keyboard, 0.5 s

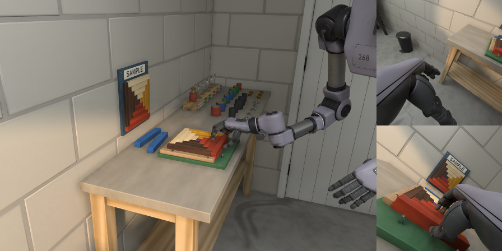R 135 496 1122, -51 84 19, -79 -55 28, 39, tips 15 19 125, 23 74 125, 5 74 125, -11 40 66, -27 38 59. L 466 457 772, -13 75 65, 82 -29 49, 96, tips 15 12 123, 26 -105 124, 5 -106 125, -16 -106 122, -40 -102 103. Base. Camera 1387, 1 36 93, 100 -2 0

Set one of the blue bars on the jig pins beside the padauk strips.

R> a27 r58 w8 k2 q1 l4 z6 thumb 0 -1 0
